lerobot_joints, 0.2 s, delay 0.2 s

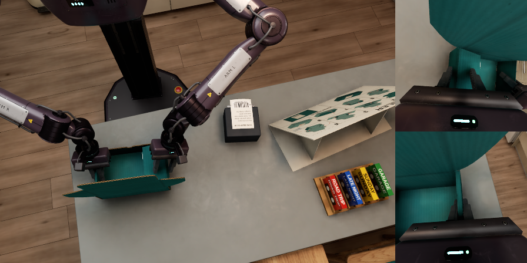R joints 50 40 -88 97 -31 -53 114, 517 -117 39, 55 0 -83, 0 -100 0, 9. L joints 57 49 -87 101 -35 -27 127, 519 105 85, 43 -33 -84, 1 -93 36, 43. Torso joints 821. Base. Camera 741 189 1075, -32 4 -95, 13 99 0
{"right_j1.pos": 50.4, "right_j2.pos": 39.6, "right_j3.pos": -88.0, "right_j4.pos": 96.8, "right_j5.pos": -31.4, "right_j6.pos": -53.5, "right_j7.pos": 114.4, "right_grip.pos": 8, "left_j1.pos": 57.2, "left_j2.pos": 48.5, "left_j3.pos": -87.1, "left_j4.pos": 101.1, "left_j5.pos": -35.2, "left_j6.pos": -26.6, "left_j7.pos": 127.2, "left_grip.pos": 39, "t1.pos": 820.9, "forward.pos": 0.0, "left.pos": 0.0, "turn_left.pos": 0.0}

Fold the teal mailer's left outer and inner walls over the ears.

{"right_j1.pos": 50.3, "right_j2.pos": 39.3, "right_j3.pos": -88.5, "right_j4.pos": 95.9, "right_j5.pos": -30.9, "right_j6.pos": -52.7, "right_j7.pos": 114.0, "right_grip.pos": 5, "left_j1.pos": 58.0, "left_j2.pos": 38.3, "left_j3.pos": -90.7, "left_j4.pos": 95.9, "left_j5.pos": -42.1, "left_j6.pos": -42.7, "left_j7.pos": 128.6, "left_grip.pos": 34, "t1.pos": 820.3, "forward.pos": 0.0, "left.pos": 0.0, "turn_left.pos": 0.0}
